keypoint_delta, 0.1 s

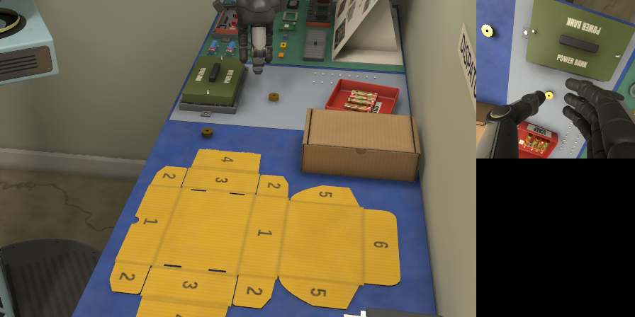R 44 683 1422, 0 100 0, -5 0 100, 35, tips 0 -32 176, 30 26 178, 0 27 178, -30 26 178. Base. Camera 1610, 0 57 82, 100 0 0

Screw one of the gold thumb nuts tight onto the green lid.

R514501494511500508488500494t500502500i500501500m500500501r500501500 B500500500
